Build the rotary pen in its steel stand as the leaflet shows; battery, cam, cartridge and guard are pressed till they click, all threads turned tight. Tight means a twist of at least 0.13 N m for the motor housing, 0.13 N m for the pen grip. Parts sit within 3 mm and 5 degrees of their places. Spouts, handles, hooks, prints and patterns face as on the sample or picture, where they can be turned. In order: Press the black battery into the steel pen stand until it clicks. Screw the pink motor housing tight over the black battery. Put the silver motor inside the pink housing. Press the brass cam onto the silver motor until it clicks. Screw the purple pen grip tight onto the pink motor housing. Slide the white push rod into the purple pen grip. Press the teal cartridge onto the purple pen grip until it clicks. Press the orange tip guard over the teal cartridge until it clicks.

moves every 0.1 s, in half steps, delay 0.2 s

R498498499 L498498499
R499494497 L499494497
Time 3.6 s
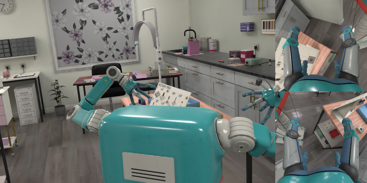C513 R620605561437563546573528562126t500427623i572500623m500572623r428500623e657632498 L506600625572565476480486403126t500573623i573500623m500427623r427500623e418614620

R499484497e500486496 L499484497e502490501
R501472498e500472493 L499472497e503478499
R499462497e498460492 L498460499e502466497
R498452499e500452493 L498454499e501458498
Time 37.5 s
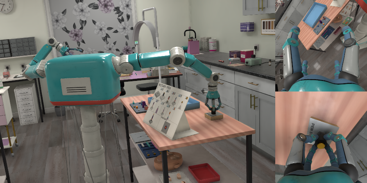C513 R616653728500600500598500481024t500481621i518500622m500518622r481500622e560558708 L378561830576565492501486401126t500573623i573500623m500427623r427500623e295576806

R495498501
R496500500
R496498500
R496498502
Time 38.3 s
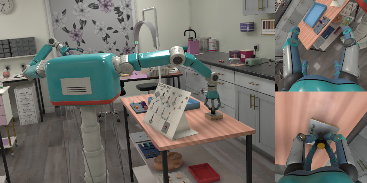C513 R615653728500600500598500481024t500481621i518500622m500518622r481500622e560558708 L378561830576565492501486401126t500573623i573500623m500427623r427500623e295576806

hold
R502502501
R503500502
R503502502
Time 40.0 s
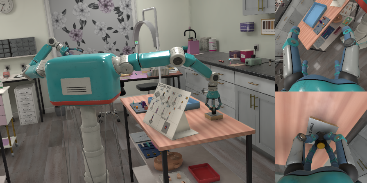C513 R617653728501600500598499481024t500481621i518500622m500518622r481500622e560559708 L378561830576565492501486401126t500573623i573500623m500427623r427500623e295576806

R498500496
R497498494
hold
R496498495
hold
R498498496
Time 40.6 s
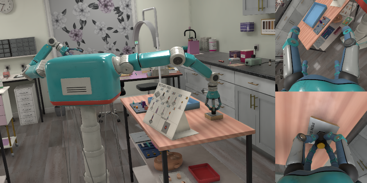C513 R616653728500600500598500481024t500481621i518500622m500518622r481500622e560558708 L378561830576565492501486401126t500573623i573500623m500427623r427500623e295576806

R498502496
R498504496
hold
R498504496
R498506496
R498506499
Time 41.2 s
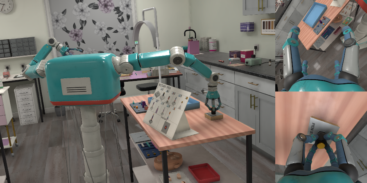C513 R616653728501600500598499481024t500481621i518500622m500518622r481500622e560558708 L378561830576565492501486401126t500573623i573500623m500427623r427500623e295576806

hold
R499506497
R499506497
R498506499498500499500
hold
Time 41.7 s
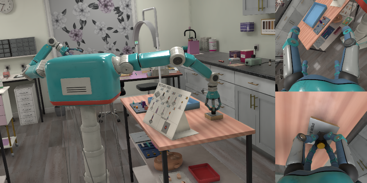C513 R616653728501600500598499481024t500481621i518500622m500518622r481500622e560558708 L378561830576565492501486401126t500573623i573500623m500427623r427500623e295576806

R499506497499498497500
R499504497i461501468m499460465r539501467
R498502496
R499502497
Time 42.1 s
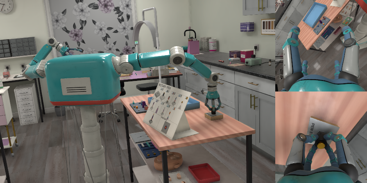C513 R616653728503600499598497482024t500481621i518500622m500518622r481500622e560558707 L378561830576565492501486401126t500573623i573500623m500427623r427500623e295576806

R498500499
hold
R500500500
R502496501
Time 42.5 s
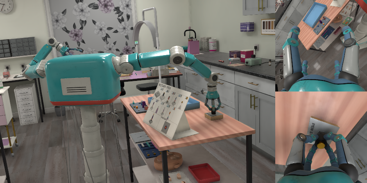C513 R616653728503600499598497482024t500481621i518500622m500518622r481500622e560557707 L378561830576565492501486401126t500573623i573500623m500427623r427500623e295576806

R503498499
R502502501
hold
R502504501
R504504500
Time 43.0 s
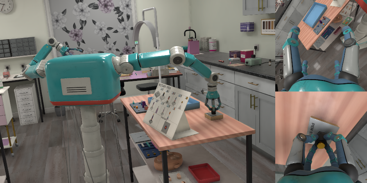C513 R616653728502600499598498482024t500481621i518500622m500518622r481500622e560558708 L378561830576565492501486401126t500573623i573500623m500427623r427500623e295576806

R504502500
R503500499
hold
R503502499
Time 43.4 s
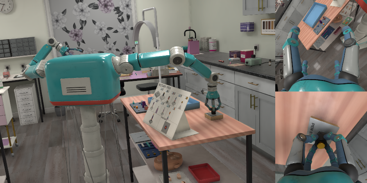C513 R616653728502600499598498482024t500481621i518500622m500518622r481500622e560558708 L378561830576565492501486401126t500573623i573500623m500427623r427500623e295576806

R501504498
hold
R501506498
R501504498
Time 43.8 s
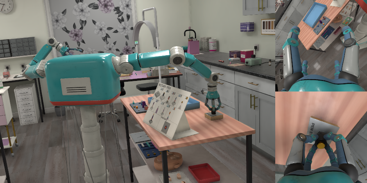C513 R616653728502600499598498482024t500481621i518500622m500518622r481500622e560558708 L378561830576565492501486401126t500573623i573500623m500427623r427500623e295576806

R502502497
R501502494
R500500496
R499500495
hold
R499498495
R497498498
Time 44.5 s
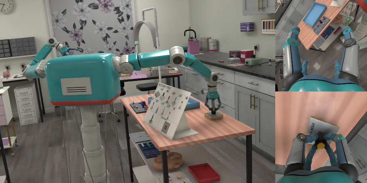C513 R616653728502600500598498482024t500481621i518500622m500518622r481500622e559557707 L378561830576565492501486401126t500573623i573500623m500427623r427500623e295576806

R497500498
R497502498
Rt500526483i461501468r539501467
R498504499i461501468r539501467
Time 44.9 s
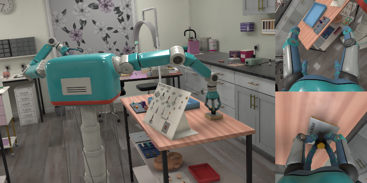C513 R616653727503600499598497482024t500481621i518500622m500518622r481500622e559557707 L378561830576565492501486401126t500573623i573500623m500427623r427500623e295576806

R499504502i461501468r539501467
R499504502i461501468r539501467
R500502500i461501468r539501467
R498502499501500498500i461501468r539501467
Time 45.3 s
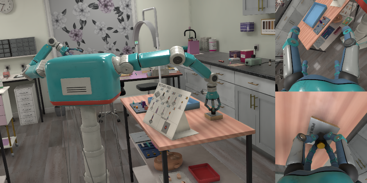C513 R616654727502600499598497482024t500481621i518500622m500518622r481500622e560557707 L378561830576565492501486401126t500573623i573500623m500427623r427500623e295576806

R498502499499500497500i461501468r539501467
R500504500499500497500i461501468r539501467
R500504500499500497500i461501468r539501467
R500504500499500497500i461501468r539501467
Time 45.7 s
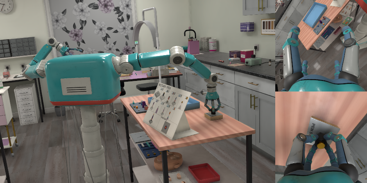C513 R616654728504600499598496482024t500481621i518500622m500518622r481500622e559557707 L378561830576565492501486401126t500573623i573500623m500427623r427500623e295576806

R500506500499500497500i461501468r539501467
R501506498499500497500i461501468r539501467
R501506498499500497500i461501468r539501467
R500506500499500497500i461501468r539501467
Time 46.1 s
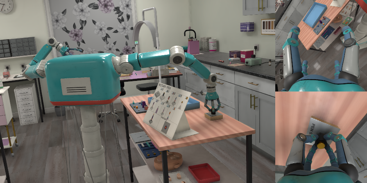C513 R616655728506600498598494482024t500481621i518500622m500518622r481500622e559557707 L378561830576565492501486401126t500573623i573500623m500427623r427500623e295576806

Ri461501468r539501467
Ri461501468r539501467
R501504498498498499500i461501468r539501467
Ri461501468r539501467
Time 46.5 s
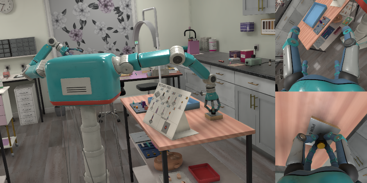C513 R616655728507600498598493482024t500481621i518500622m500518622r481500622e559557707 L378561830576565492501486401126t500573623i573500623m500427623r427500623e295576806

R500506500499500497500i461501468r539501467
Ri461501468r539501467
R501504498i461501468r539501467
R501506498i461501468r539501467
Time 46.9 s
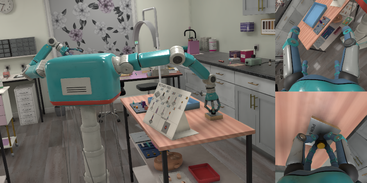C513 R616656728508600497598491483024t500481621i518500622m500518622r481500622e559557707 L378561830576565492501486401126t500573623i573500623m500427623r427500623e295576806

R500506500499498497500i461501468r539501467
Ri461501468r539501467
Ri461501468r539501467
R501498498i461501468r539501467
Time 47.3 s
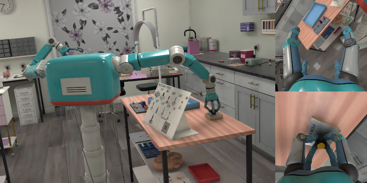C513 R616656727510599497598490483024t500481621i518500622m500518622r481500622e559557707 L378561830576565492501486401126t500573623i573500623m500427623r427500623e295576806

Ri461501468r539501468
Ri461501467r539501467
Ri461501468r539501467
Ri461501468r539501468
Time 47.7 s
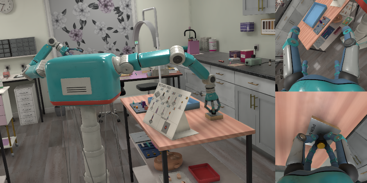C513 R616656727510599497598490483024t500481621i518500622m500518622r481500622e559556707 L378561830576565492501486401126t500573623i573500623m500427623r427500623e295576806

R500500500i461501468r539501468
R500504500i461501468r539501467
R499510502i461501468r539501467
R499516502i461501468r539501468
R499520502i461501468r539501468
R499526502i461501468r539501468
R499530502i462501468r539501468
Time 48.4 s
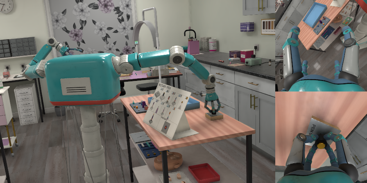C513 R616656727510599497598489483024t500481621i518500622m500518622r481500622e560557707 L377561830576565492501486401126t500573623i573500623m500427623r427500623e295576806

R498530503t500527481i461500467m500461467
hold
hold
hold
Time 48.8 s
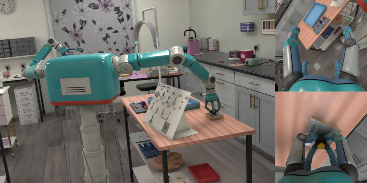C513 R617657728511599497598489483024t500482621i518500621m500519622r481500621e560558708 L377561829576565492501486401126t500573623i573500623m500427623r427500623e295576806

hold
R495532501
R495536501
R495540501
R493542500
hold
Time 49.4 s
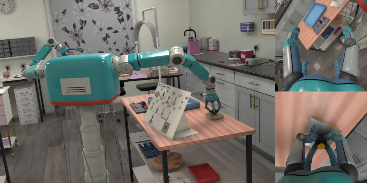C513 R617657728512599497598488483024t500482620i518500621m500519622r481500621e560559708 L377561830576565492501486401126t500573623i573500623m500427623r427500623e295576806

R490536501
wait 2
R490528501
R490522501
R490514501
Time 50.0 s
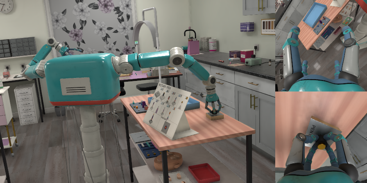C513 R617658728511599497598488483023t500482620i518500621m500519622r481500621e560559708 L377561830576565492501486401126t500573623i573500623m500427623r427500623e295576806

R490506501
R490500501
R493494500
R495492501
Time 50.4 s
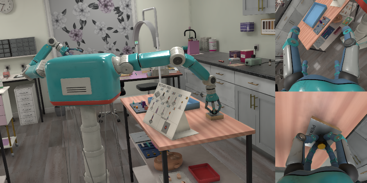C513 R617657728510599497598489483024t500482620i518500621m500519622r481500621e560558707 L378561830576565492501486401126t500573623i573500623m500427623r427500623e295576806

hold
hold
R498496499
hold
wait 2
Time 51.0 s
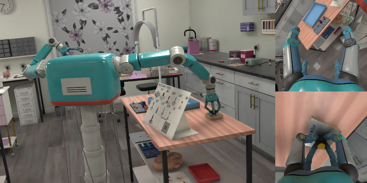C513 R616657728510599497598490483024t500482620i518500622m500519622r481500622e560558707 L378561830576565492501486401126t500573623i573500623m500427623r427500623e295576806

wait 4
Rt500520489i470500480m500469479r531500480
R499494502500502500500t500506498i490500496m500490496r510500496
Rt500499500i501500500m500501500r499500500
Rt500498500i502500500m500502500r498500500
Rt500497499i503500499m500502499r498500499
Rt500496500i504500500m500504500r496500500
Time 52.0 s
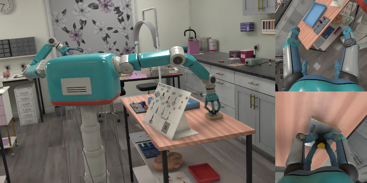C513 R616657728509600497598490483029t500479621i520500622m500521623r478500623e560558707 L378561830576565492501486401126t500573623i573500623m500427623r427500623e295576806

Rt500493501i507500501m500507500r494500500
Rt500495502i507500501
R499498497
Rt500498501
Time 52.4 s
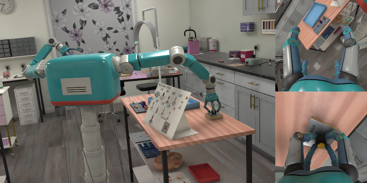C513 R616657728510599497598490483040t500473622i526500623m500527623r473500623e560557707 L378561830576565492501486401126t500573623i573500623m500427623r427500623e295576806

R499498497500498500500
R499498497500500500500
R500496500
R500482500
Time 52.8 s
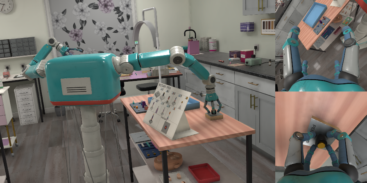C513 R616657728510599497598490483044t500471623i528500623m500529623r472500623e559557707 L378561830576565492501486401126t500573623i573500623m500427623r427500623e295576806

R496466502
R481446517500496500500
R463438536500492500500
R445458556500484500500
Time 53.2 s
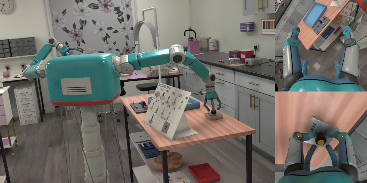C513 R616652729510599497598490483044t500471623i529500623m500529623r472500623e559555706 L378561830576565492501486401126t500573623i573500623m500427623r427500623e295576806

R431484569499474502500
R425500575500470504500
R426502577500468504500
R426502577499468502500
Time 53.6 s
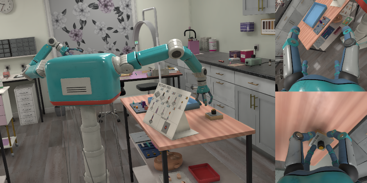C513 R601645743509600498600491500044t500471623i529500623m500529623r472500623e557546704 L378561830576565492501486401126t500573623i573500623m500427623r427500623e295576806

R424500576499468502500r499500500
R424500576500468504500t500504499i493500498m500493498r506500499
R422502575500468504500t500501500i499500500m500499500r501500500
R422502573499468502500t500506499i492500498m500492498r508500498
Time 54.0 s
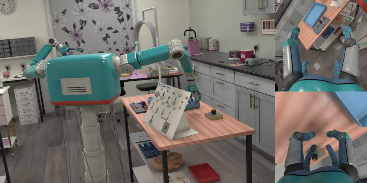C513 R587646758508600499597492521044t500471623i528500623m500529623r471500623e558547706 L378561830576565492501486401126t500573623i573500623m500427623r427500623e295576806

R419502569499468502500t500499501i502500501m500502501r498500501
R417502565499468502500i503500501
R416502563501470503500e503520548
R412500561500468504500
